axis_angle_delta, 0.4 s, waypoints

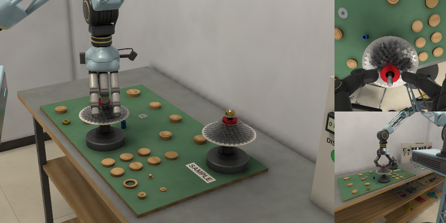R 434 364 158, -1 0 -100, -6 -100 0, 45, tips 0 -35 158, 30 123 158, 0 33 160, -30 124 157. Camera 300 -976 740, 22 88 -42, 97 -24 1

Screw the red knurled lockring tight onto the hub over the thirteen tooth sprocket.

position: 0.0 0.0 0.0; rotation: -0.02 0.08 -1.00 0.1; gripper: 2.4; thumb: 0.0 1.1 0.0; index: 0.0 0.2 -0.1; middle: 0.0 -1.2 0.0; ring: 0.0 0.0 0.0
